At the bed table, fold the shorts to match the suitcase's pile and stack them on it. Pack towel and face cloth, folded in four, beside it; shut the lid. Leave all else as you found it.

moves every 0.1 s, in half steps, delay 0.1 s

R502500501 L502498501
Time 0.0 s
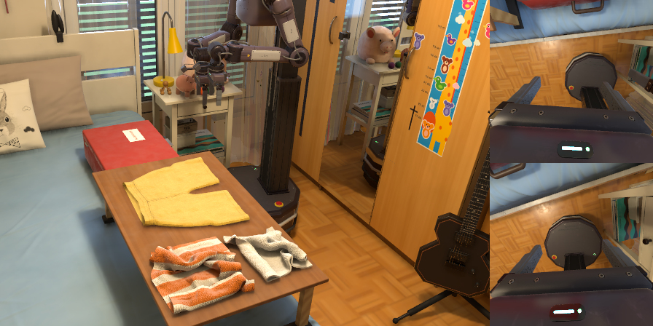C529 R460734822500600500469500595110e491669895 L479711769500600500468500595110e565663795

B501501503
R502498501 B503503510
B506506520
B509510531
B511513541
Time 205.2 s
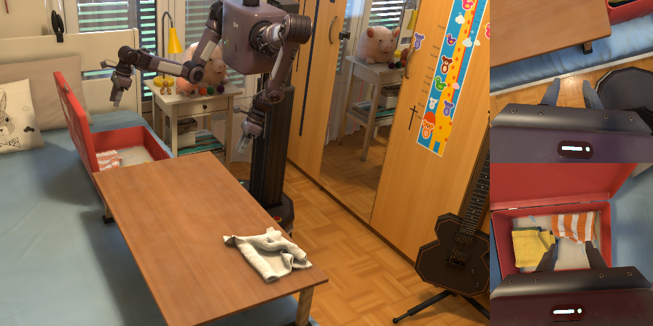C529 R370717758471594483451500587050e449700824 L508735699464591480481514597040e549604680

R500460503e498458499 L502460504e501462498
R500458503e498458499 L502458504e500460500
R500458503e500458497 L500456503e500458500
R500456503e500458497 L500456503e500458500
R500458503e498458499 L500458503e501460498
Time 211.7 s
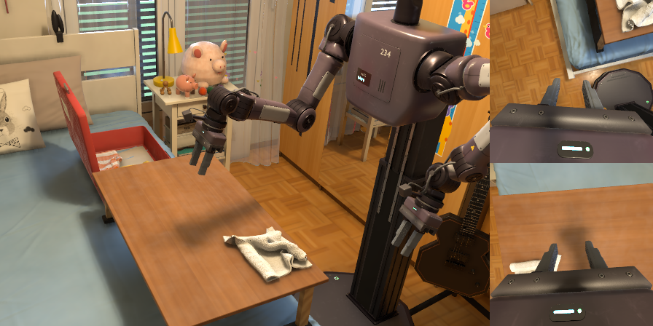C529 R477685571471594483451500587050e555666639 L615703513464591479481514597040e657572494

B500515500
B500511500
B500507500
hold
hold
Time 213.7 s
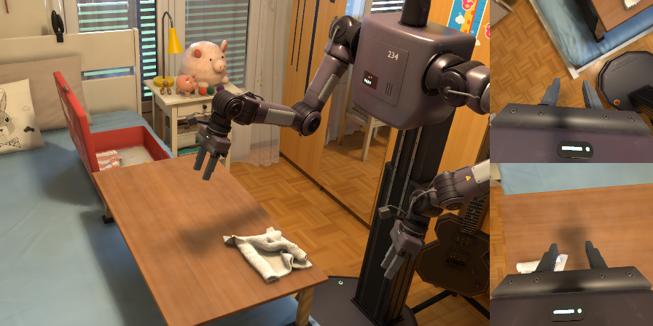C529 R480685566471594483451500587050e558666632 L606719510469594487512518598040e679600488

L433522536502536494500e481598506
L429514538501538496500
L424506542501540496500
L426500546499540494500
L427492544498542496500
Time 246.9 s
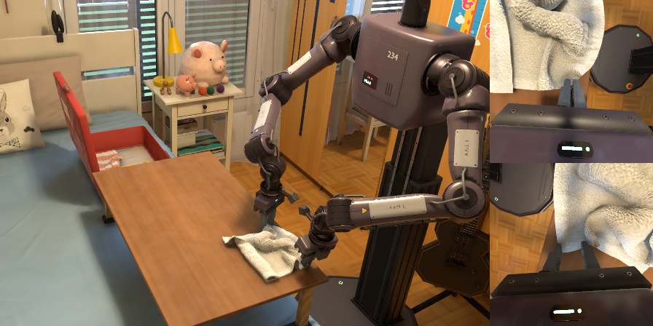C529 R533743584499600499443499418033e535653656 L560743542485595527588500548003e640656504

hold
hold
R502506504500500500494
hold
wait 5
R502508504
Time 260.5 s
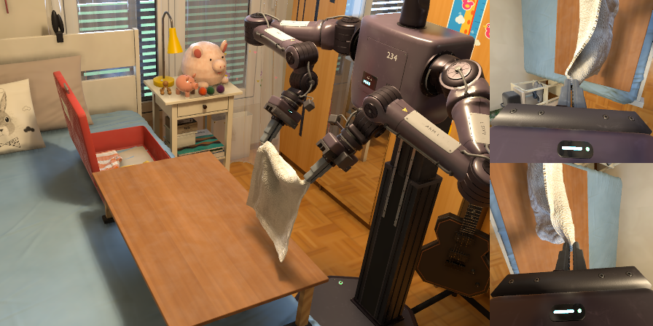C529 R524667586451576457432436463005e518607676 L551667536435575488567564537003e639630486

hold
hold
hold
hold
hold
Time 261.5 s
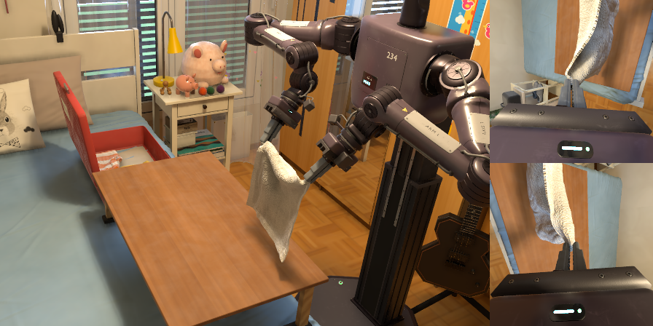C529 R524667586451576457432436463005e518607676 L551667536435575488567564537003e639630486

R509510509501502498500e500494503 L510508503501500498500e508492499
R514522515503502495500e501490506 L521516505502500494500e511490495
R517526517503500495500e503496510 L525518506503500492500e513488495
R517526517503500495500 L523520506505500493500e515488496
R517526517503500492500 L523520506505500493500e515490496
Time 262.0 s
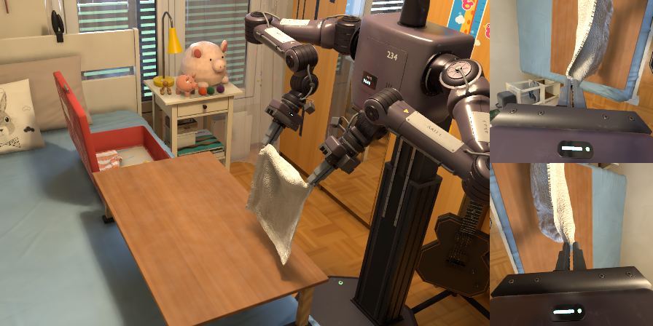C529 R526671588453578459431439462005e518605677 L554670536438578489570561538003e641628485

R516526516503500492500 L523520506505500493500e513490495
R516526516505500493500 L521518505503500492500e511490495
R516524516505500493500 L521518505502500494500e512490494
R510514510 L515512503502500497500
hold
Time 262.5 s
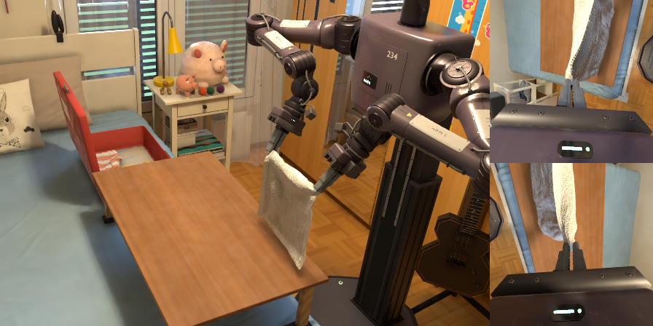C529 R530678592459583462427445460005e519608680 L560676537443582492573555540003e645625484

hold
hold
hold
hold
R486510492499500502500 L486510492499500502500
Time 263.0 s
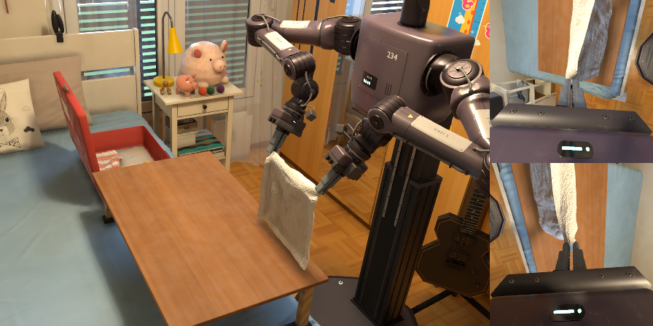C529 R530679592459583462426445460005e520609681 L560676537443582493573554540003e645625484

R470520484498500503500 L470520484
R464524482 L462524481498500503500
R464524482498498503500 L462522481
R465522480 L463522479498500503500
R466520483498500503500 L463520479497500505500
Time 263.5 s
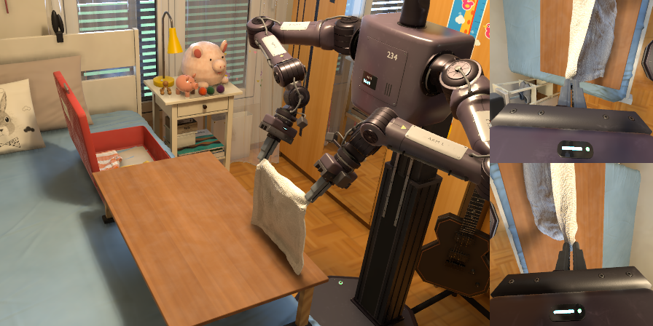C529 R523684588457582461428443460005e521611683 L553681533442581492573556540003e646627485

R467520481498500503500 L465522480
R465520480498500503500 L463522479
R465520480 L463520479500500503500
R465520480e493502485 L463518479
R465518480e493502483 L463518479
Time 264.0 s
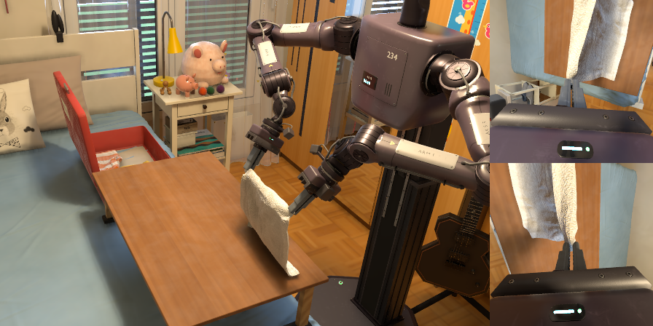C529 R512690583456580460429441461005e521614682 L542688527440580491571558539003e644630486

R465516480e494504481 L463518479
R467518481e494506481 L463520479
R467518481e495506477 L463520479
R467520481 L463520479
R467520481 L465520480
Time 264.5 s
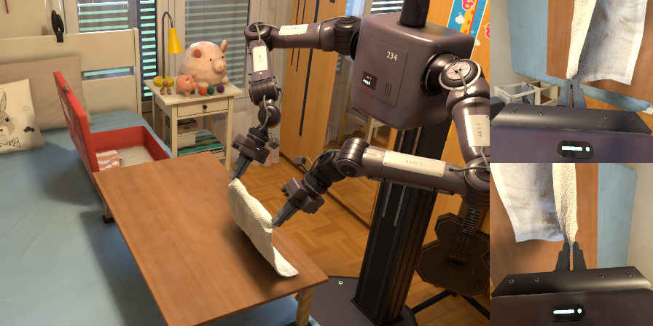C529 R502696577456580460429441461005e519615677 L531694521440579491571558539003e639633487

R468522482501500498500 L467524481500500500500
R470524484 L468526482500500497500
R470524484500500497500 L468528482501500496500
R470526484501500496500 L468528482
R470526484 L468528482501500498500
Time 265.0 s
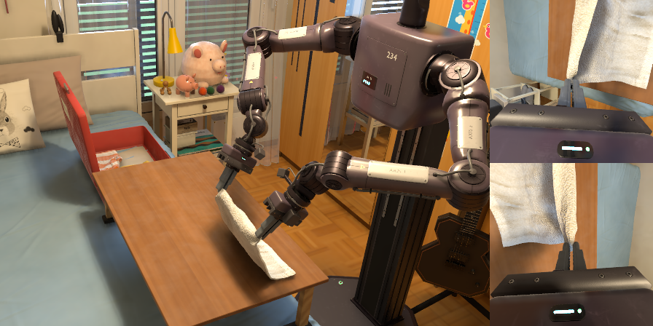C529 R493703572457581460428443461005e518618672 L521701516441581491572557539003e632636490

R472526485501500498500 L470530484501500498500
R472528485501500498500 L471530482501500498500
R472528485501500498500 L471530482501500498500
R473528486502500497500e498508462 L470530484502500497500
R473528486502500497500 L472532485502500497500
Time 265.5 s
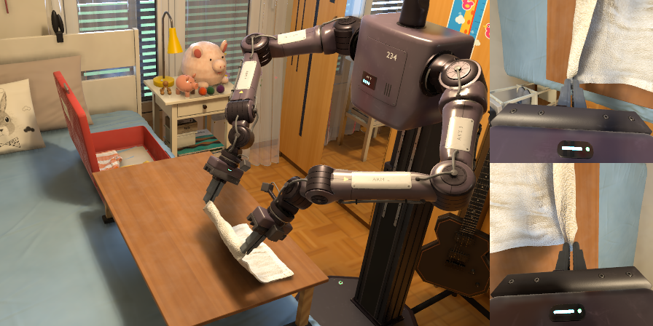C529 R484711567459583461427445460005e518621664 L512710511443582493574555540003e624639494

R473528483502500497500 L473534483502500497500
R476530485502500497500 L474534484502500497500
R476528485502500497500 L473532486501500496500
R478528489502500497500 L475530487501500496500
R487516494 L486518492
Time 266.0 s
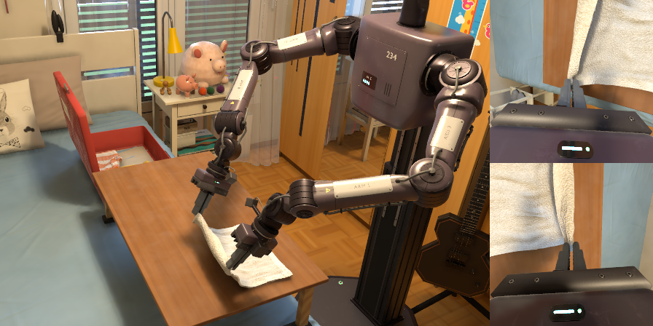C529 R476721562463585463425449458005e518625653 L503721506447584495576551541003e612641501

R496502499
hold
hold
hold
hold
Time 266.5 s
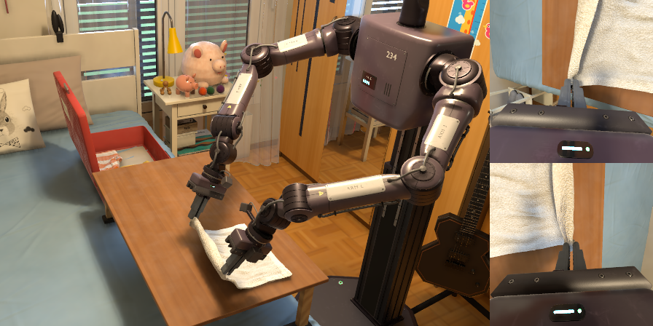C529 R474722562463585464424449458005e518626652 L501722505447585495576550541003e611641501

hold
R506498502 L503498502
R516498509 L516494509
R524498517 L532492518
R531496522501502498500 L537492521501498498500
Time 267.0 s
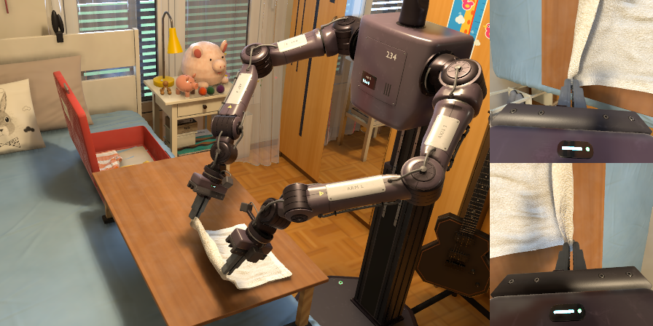C529 R475722562463585464424450458005e518626653 L502722506447585495576550541003e613641501

R532496520 L537492521e518498488
R531498519 L535494520e521496488
R531500519 L535498520
R529500518 L535500520
R530500516e499496512 L535500520
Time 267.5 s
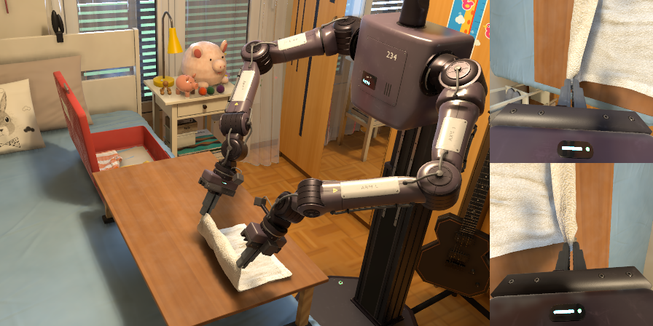C529 R483722567463586465424450459005e518625659 L512721511448585495576549542003e621641497

R530502516 L535502520
R528504515 L535504520
R530510516 L535508520
R529512518 L535512520
R528512515 L533512519
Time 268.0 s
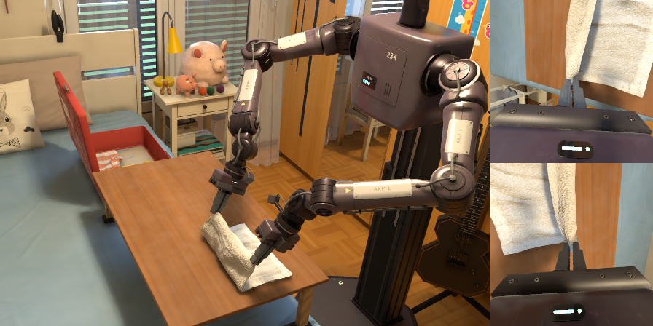C529 R491723571463586465424450459005e519625664 L521722516448585495576549542003e628642495

R527512517 L535514520
R527514517 L533514519
R528514515 L533514519
R527514514 L533514519
R527514514 L533516519
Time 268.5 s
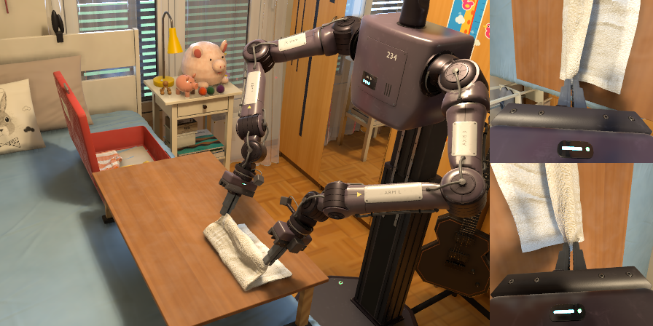C529 R499727576463586465424450459005e520627667 L530726521448585495576549542003e634643494

R527516517 L532516518
R526518516e502504501 L532518518
R526518516 L531520519
R525518513 L530522516
R525522513 L528524515
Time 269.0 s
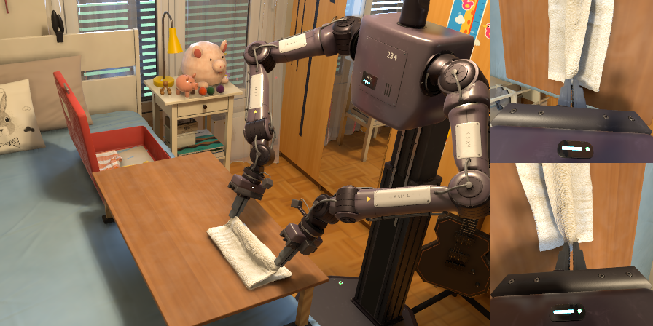C529 R506732580463586464424450459005e521629669 L539732527448585495576549542003e640645494

R522524513 L527524514e504502501
R519524511 L524526515
R517524510 L521526512
R513514506 L514518508
hold
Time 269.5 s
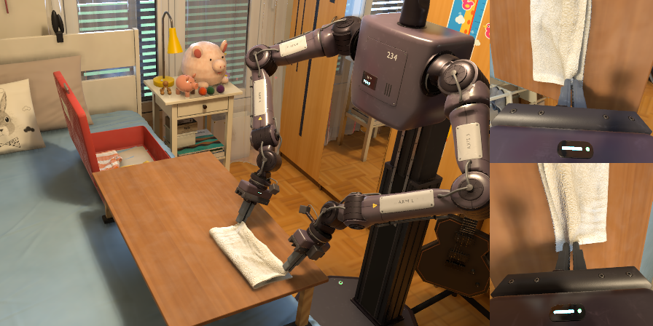C529 R511739582463586465424450459005e523632669 L545739530448585495576549542003e642646495

L502498501
R502500501
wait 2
R503498502500500497507 L503498502501500498510
R505496503502498494519 L505496503502500497519
R507494505505498493500 L507494505503500495500
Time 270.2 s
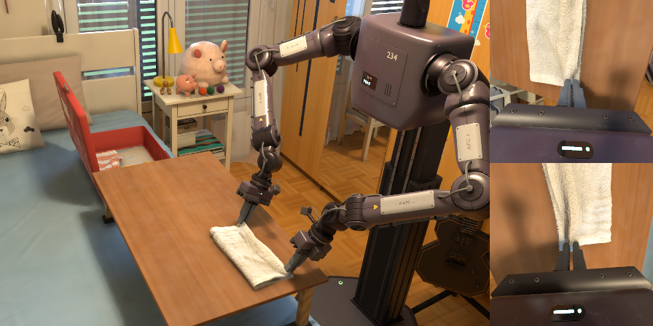C529 R512739583465587465423452458005e523632669 L546739530449586495577548542005e642646495

R508494506503500495526 L509492504503502495525
R511492508502500494500 L511490505503502495500
R515488510503500495515 L515488506503500495507
R516484512503500495500 L518486506503500495500
R516482512503502492503 L524484505503498495500
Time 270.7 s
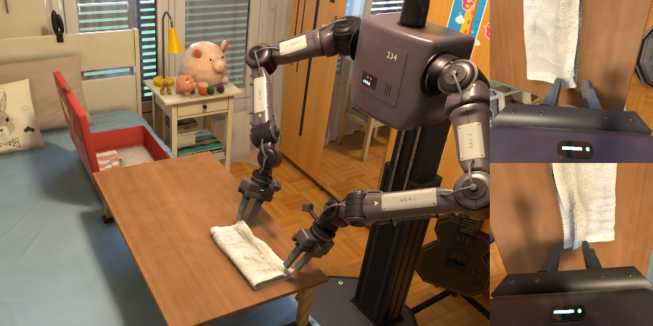C529 R515737584470589467421457456038e522631671 L549737531453588498579543543037e643645494

R514478508501510491500 L525480503502496497500
R512472504500518490503 L526474501503492500500
R513468499499520487500e497492498 L530466499504490501500
R513464495499520487500e495490494 L534464497506490502503
R516462492498522486500e496494492 L533462494505490503500
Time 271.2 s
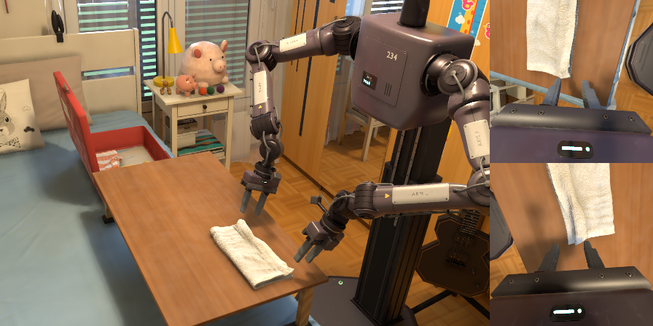C529 R518730585475592471412465467044e522629673 L556730531454589499577541550037e648641492

R516464492499522487506 L533460491503490502500
R513468489498522489500 L530458489503490502500
R512476486498522489500 L528460488503490502500
R513484489501526488500 L524464487502490504500
R510488490503530490500 L520464485501492506500
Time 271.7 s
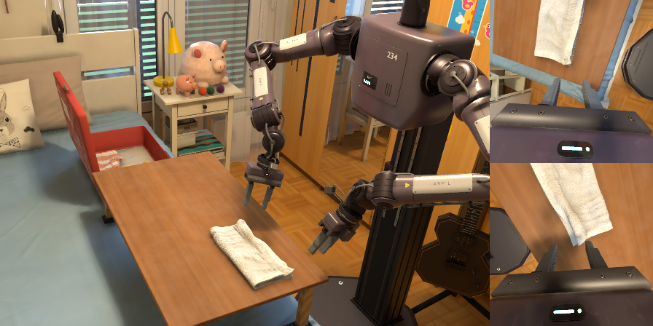C529 R522722582480594474404476488050e521628671 L564719528452588497570541558040e658632488

R509490487501532491500 L520464485501494506500
R509490487503532492503 L519464487501494506500
R509490487504532491500 L518464486499494504500
R507490483504532491500 L519466484499494504500
R507492483501532491500 L519466484498494506500
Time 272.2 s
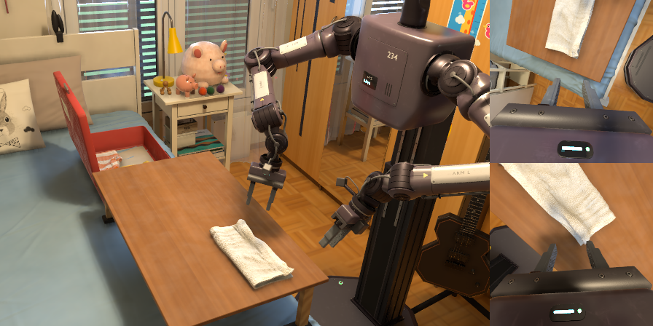C529 R524719578482597483403485517053e521632662 L569709524448585494565544563040e666623487

R507492483501532491500 L520466485500494507500
R507492483504532491500e500502456 L520464485501494506500
R509492480504532491503e501500454 L519464484499494504500
R508494479503532492500e500494456 L516466482499494504500
R508496479503532492500e496486453 L516466482501492506500
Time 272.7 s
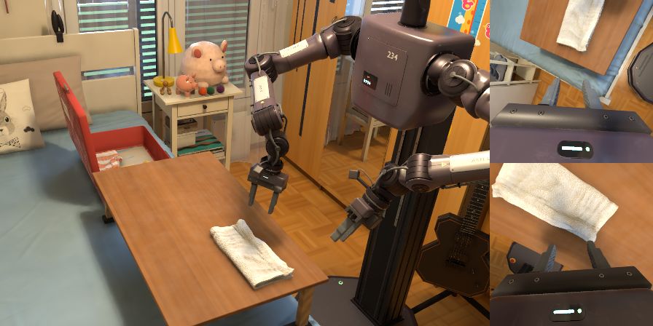C529 R526717572486599490411492545056e521634651 L574700519444582491558547566040e674612487

R505494479503530492500e496482453 L517466483500492507500
R505494476501530491500e498480454 L518466481498494506500
R504494473503532490500e501480454 L518466481499494504500
R504496473503532490503e504484453 L517466480501494506500
R505496472501532491500e505482452 L515468479501494506500
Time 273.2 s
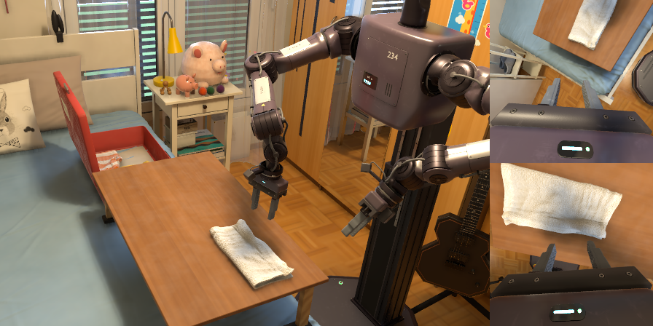C529 R527716565493600496428498570056e521629639 L578691513440579487551550570040e680600489

R504496471503532492500e506482453 L515466479498494506500
R502496470503532492500e512492455 L515466479498494506500
R504498471503530492500e515500462 L514470480499494504500
R504498483502518494500 L510482490500496503500
L504492498
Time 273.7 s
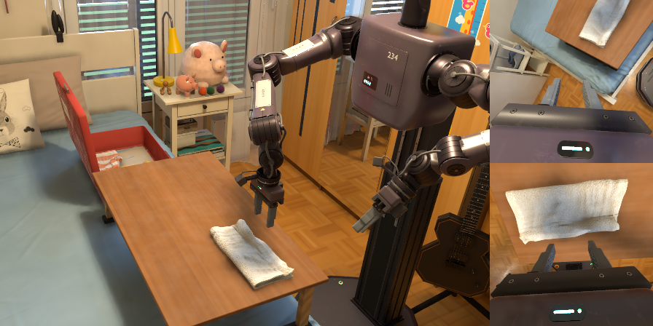C529 R528716557500600500451500587059e523626627 L582683506438576484545552573040e686589494

hold
hold
hold
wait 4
R499498504 L502500504
hold
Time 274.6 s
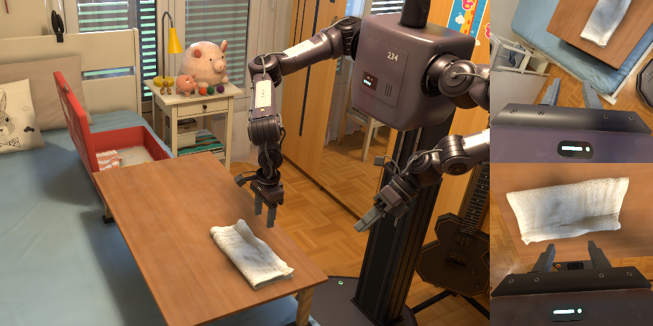C529 R528716556501600500452500588059e523626627 L582682506437576484545552573040e687587495

hold
hold
R493518495
R488538489499498502500
R486546488
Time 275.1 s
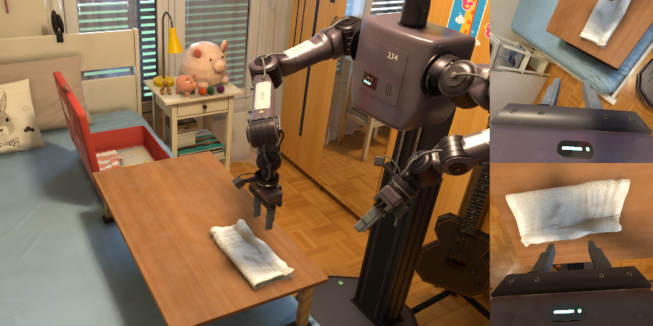C529 R526720555500600500451500587059e525628625 L582683506437576484545552573040e687587495

R486544488499498502500
R491544491
R493546495500496500500
R494546498
R497546498497498500500
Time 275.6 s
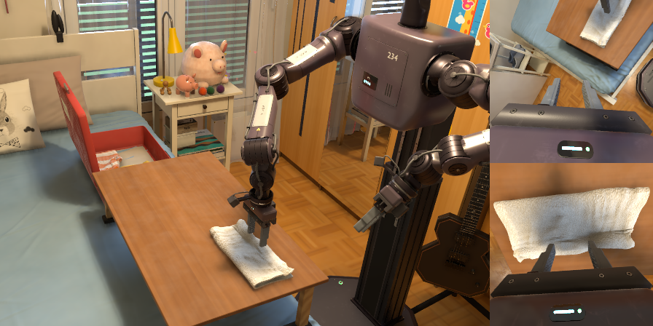C529 R523733552500600501449500586059e530633619 L582683506437576484545552573040e687587495

R497546500
R499542504
R500524503
hold
R500498503500500500497
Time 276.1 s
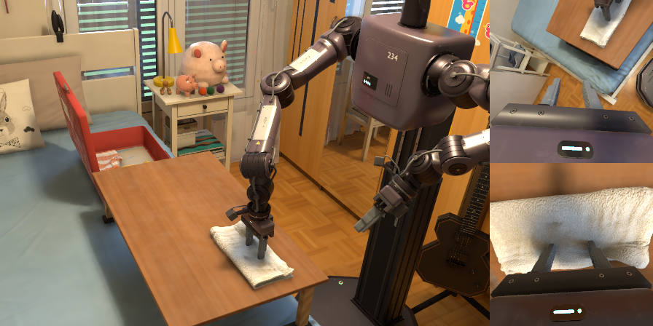C529 R523742552500600499449500586059e534637617 L582683506437576484545552573040e687587495

R500498503500500500496
R500500503500500500509
hold
hold
hold
hold
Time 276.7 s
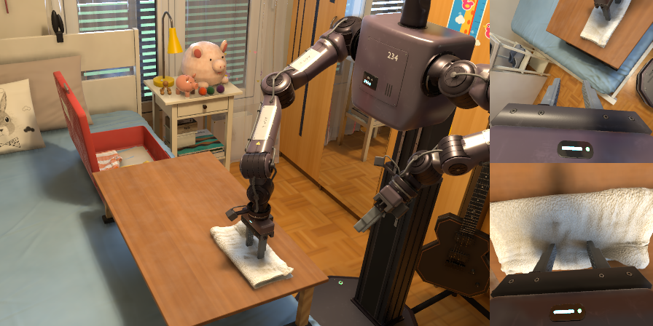C529 R523742552500600500449500586055e534637617 L582683506437576484545552573040e687587495

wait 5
R500500503
R500502503
hold
R500502503
R500504503
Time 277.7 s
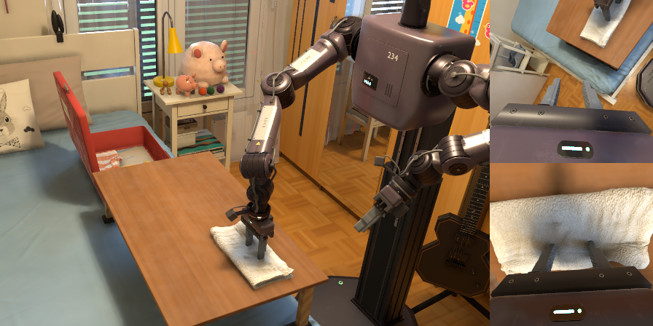C529 R523742552500600500449500586058e534637617 L582683506437576484545552573040e687587495

R500504503500500500490
R500502503500500500490
R500504503500500500490
hold
hold
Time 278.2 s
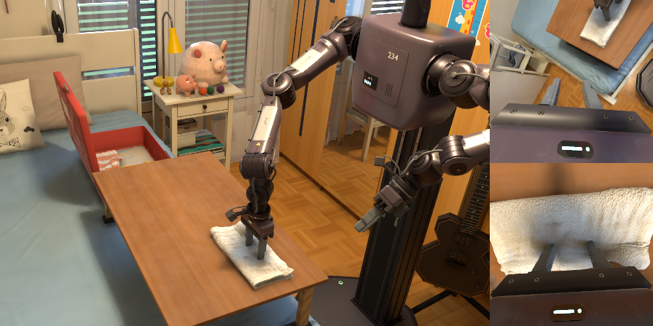C529 R523742552500600500449500586053e534637616 L582683506437576484545552573040e687588495

R502504504
R502504504499500502493
hold
hold
hold
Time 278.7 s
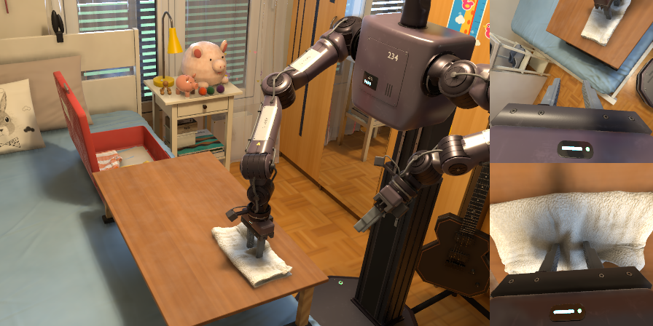C529 R523742552499600499449500586042e534637616 L582683506437576484545552573040e687588495

R502506504500500500492
R502504504
hold
hold
R502504504500500500492
hold
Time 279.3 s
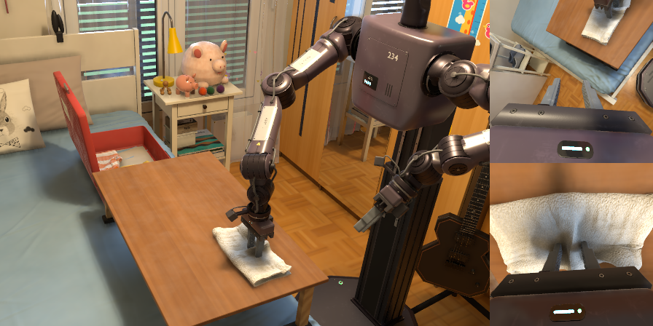C529 R523742552499600500449500586035e534637616 L582683506437576484545552573040e687588495

R502504504500500500492
hold
R502504504501500498490
R502504504501500498490
R502506504500500500493
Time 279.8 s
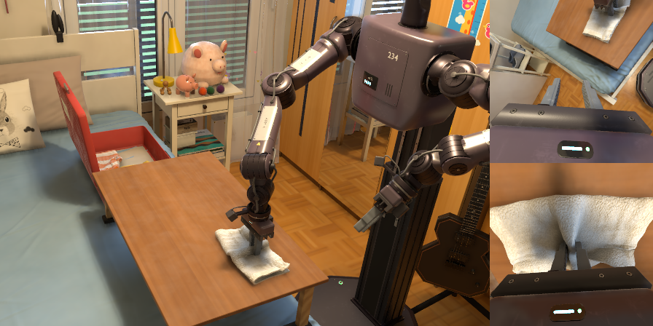C529 R523742552500600500449500586014e535637616 L582682506437576484545552573040e687588495

R502504504
R501504506500500500494
R501506506500500500494
R499506504500500500495
R499504504500500500495
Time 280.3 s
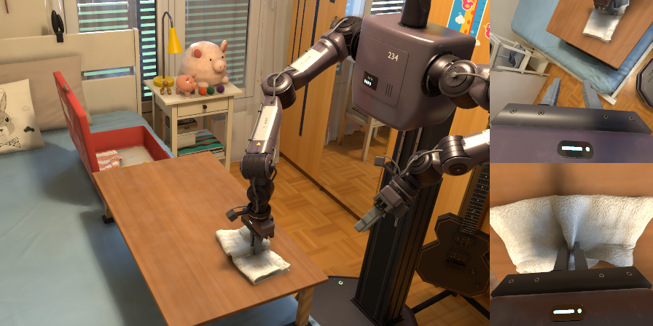C529 R523742552500600500449500586009e534637616 L582683506437576484545552573040e687588495

hold
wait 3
R501486506499500502500
R501466506
R500454503499500502500
R502452504499500502500
